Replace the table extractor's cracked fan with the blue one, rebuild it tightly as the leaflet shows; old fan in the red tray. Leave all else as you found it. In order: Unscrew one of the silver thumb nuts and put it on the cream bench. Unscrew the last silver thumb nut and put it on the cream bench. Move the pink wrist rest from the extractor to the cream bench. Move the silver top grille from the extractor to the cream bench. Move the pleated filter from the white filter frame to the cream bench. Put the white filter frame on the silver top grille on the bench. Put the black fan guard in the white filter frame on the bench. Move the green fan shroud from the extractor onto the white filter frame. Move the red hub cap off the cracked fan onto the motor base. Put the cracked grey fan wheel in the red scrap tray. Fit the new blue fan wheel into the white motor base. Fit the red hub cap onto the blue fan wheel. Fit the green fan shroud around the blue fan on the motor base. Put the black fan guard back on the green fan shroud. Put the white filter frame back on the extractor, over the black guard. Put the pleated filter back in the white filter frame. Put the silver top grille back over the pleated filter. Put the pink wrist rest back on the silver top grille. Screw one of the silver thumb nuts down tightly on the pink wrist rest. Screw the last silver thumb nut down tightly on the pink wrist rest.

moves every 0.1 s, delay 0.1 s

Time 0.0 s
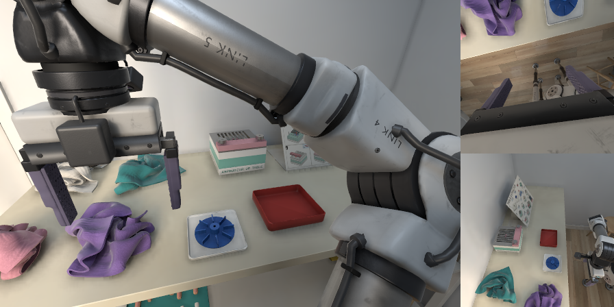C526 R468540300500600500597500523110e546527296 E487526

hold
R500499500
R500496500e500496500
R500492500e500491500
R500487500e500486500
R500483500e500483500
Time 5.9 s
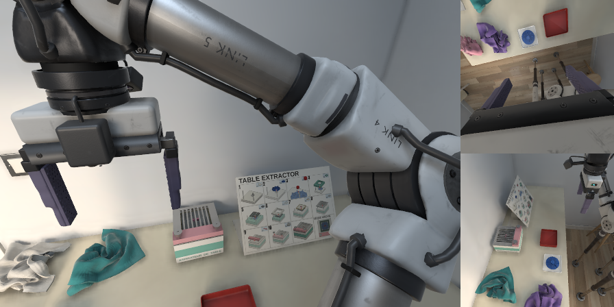C526 R468540300500600500597500523110e544527295 E487526

B517465500
B515469500
B513474500
B511479500
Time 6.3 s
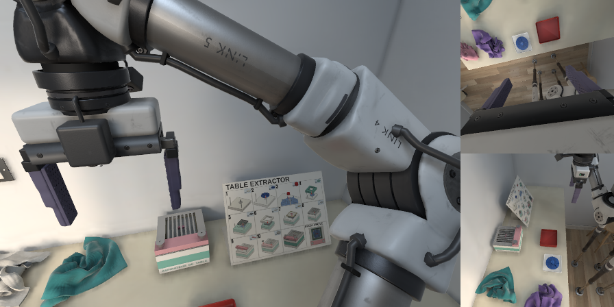C526 R468540300499600500597500523110e546527296 E487526

B508485500
B505491500
hold
hold
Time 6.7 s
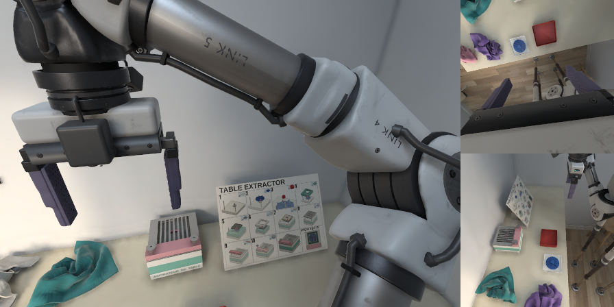C526 R468540300500600500597500523110e546527296 E487526

hold
E508510
E526533
E548560
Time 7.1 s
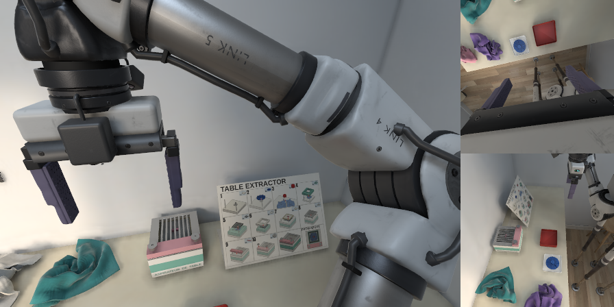C527 R469539301500600500598500522110e547526296 E487527

E560576
E555569
hold
hold
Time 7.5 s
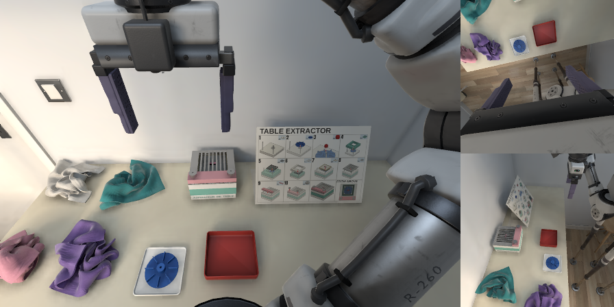C543 R485534309500600501600500500110e561521287 E500543

hold
hold
hold
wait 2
R498510508500514500500e501502501
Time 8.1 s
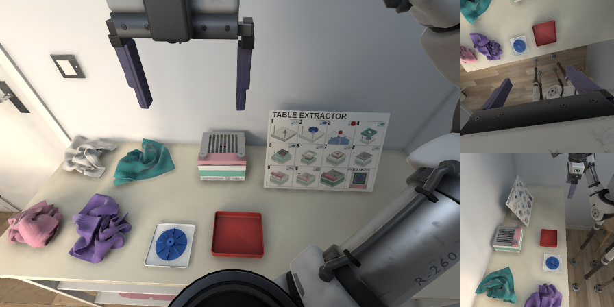C545 R488533310500600501600500496110e563520285 E502546

R497520517500530500500e501503502
R495531526500545500500e501503503
R494535531500553500460e500502504
R494538533500557500460e499503507
